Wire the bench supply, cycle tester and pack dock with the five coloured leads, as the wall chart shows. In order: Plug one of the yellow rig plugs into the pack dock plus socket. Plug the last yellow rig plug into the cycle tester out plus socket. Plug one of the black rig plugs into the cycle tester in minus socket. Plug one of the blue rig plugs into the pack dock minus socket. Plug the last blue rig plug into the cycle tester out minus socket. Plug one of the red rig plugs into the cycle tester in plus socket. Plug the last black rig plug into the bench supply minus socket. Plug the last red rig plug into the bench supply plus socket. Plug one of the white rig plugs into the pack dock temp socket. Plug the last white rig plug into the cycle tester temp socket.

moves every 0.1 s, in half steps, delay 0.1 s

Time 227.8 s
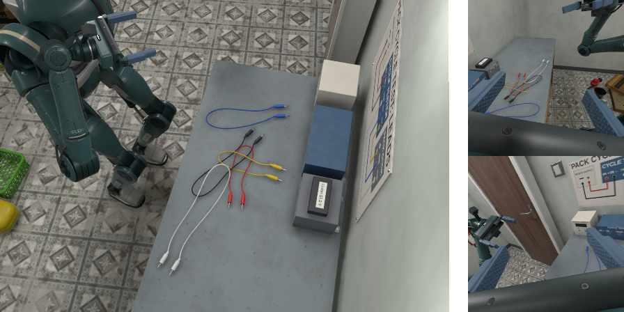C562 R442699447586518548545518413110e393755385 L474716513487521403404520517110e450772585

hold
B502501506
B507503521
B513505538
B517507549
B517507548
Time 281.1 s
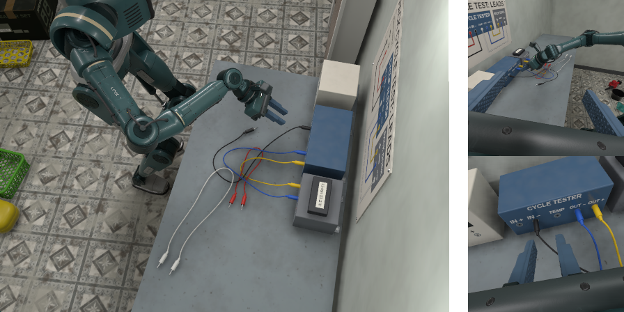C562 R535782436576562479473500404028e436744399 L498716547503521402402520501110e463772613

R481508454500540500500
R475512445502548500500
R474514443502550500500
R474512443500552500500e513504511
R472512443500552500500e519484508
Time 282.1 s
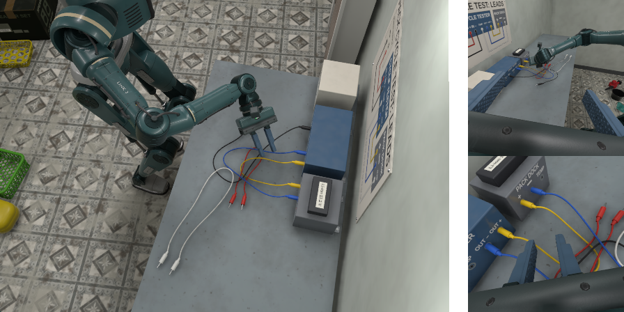C562 R520789406527563427406501465028e444739404 L498716547503521402402520501110e463771613

R469512449500550500500e523476514
R469512451502550500500e524480517
R469512451502550500500e520484516
R471512453502548502500e516496518
R472510459502544502500
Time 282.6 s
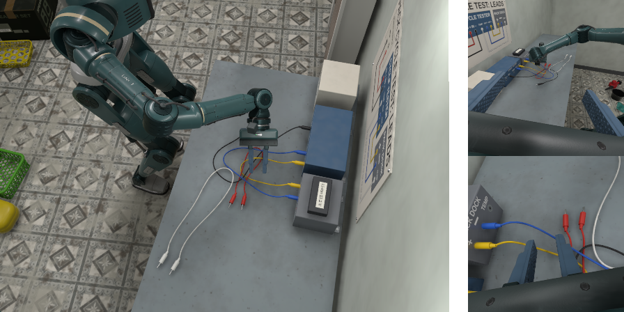C562 R512792393495563423400500507028e448735408 L498716547503521402402520501110e463772613

R479508472502532500500
R486506482500520500500
R493502491500510500500
hold
hold
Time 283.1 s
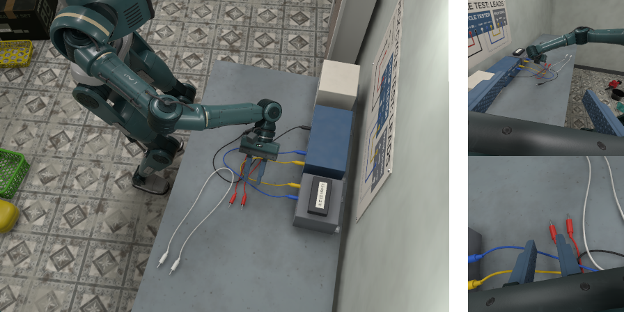C562 R508793387477564427404500529028e451737411 L498716547503521402402520501110e463772613

R498504496
R495510489500498500500
R488520481500496500500
R483528474498496500500
R479534472498496500500
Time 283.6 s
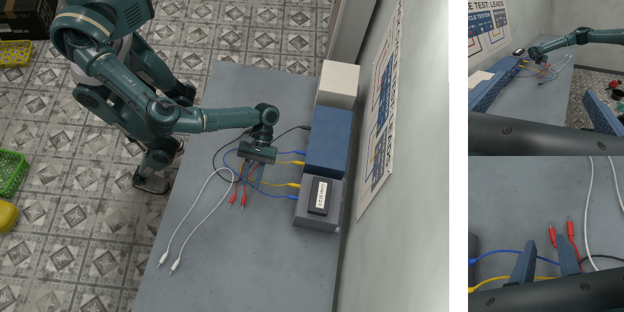C562 R506796384479564426404500528028e449737409 L498716547503521402402520501110e463772613

R481536474500496500500
R486532478
R493528487500498500500
R497520492
R498516496
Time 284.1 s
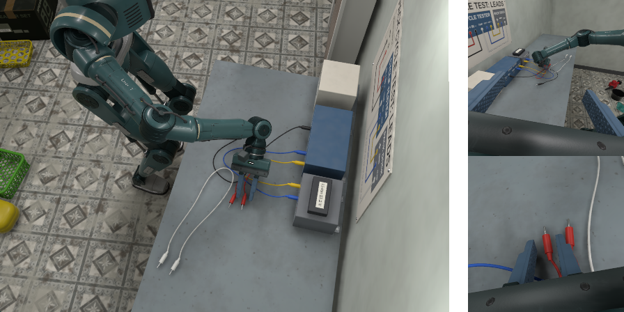C562 R503805379481564425403500525028e445741406 L498716547503521402402520501110e463772613

hold
R500504500
R500502500500500500472
hold
hold
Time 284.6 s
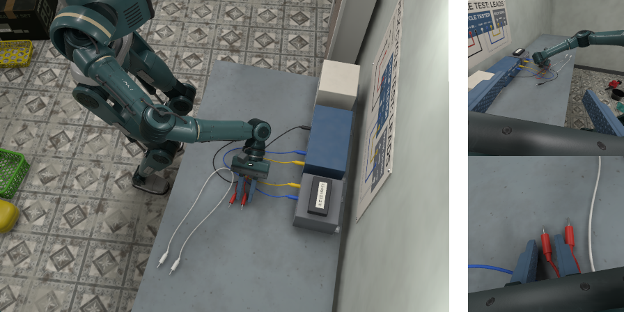C562 R502806378480563425403500525021e445742407 L498716547503521402402520501110e463772613

hold
hold
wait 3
R502490502
R503474506
R504448502500496500500
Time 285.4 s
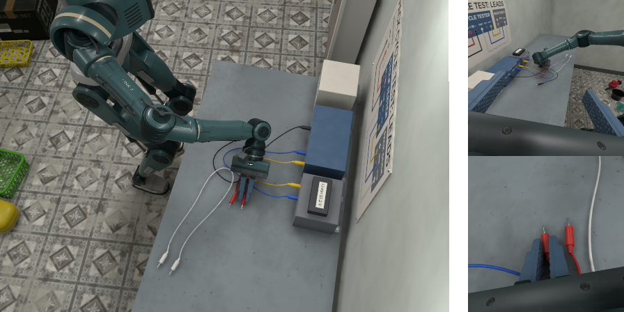C562 R503806379481563425403500525010e445742406 L498716547503521402402520501110e463772613

R503430490500490500500
R502426460500482500500
R499430432500472500500
R497430413500466500500
R495426409500462500500
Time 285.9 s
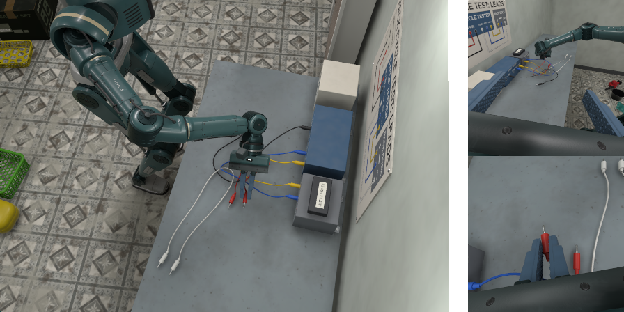C562 R503787369494564423400500508010e434730395 L498716547503521402402520501110e463772613

R498432423500464500500
R503442448500468500500
R511448487500470500500
R519454528500470500500
R527458567498468500500e488478495 Le500500500
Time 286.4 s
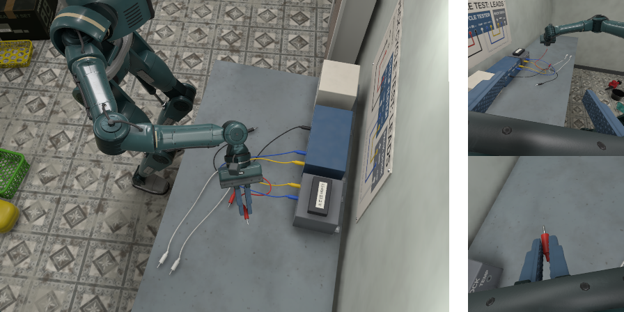C562 R505770356518564425403500476010e420723388 L498716547503521402402520501110e463772613

R534462596500466500500
R539470613500464500500
R540480619500462500500
R542494621500460500500
R542506623500460500500e531498513
